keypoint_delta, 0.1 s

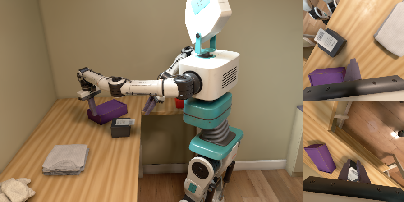R -61 759 1534, -49 87 6, 42 30 -86, 26. L -367 719 1449, 8 99 7, -70 11 -71, 0. Base. Camera 873, -1 41 91, 100 4 0

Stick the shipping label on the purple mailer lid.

R508511507468474492475486502 L500500500497501497504500504 B500500500
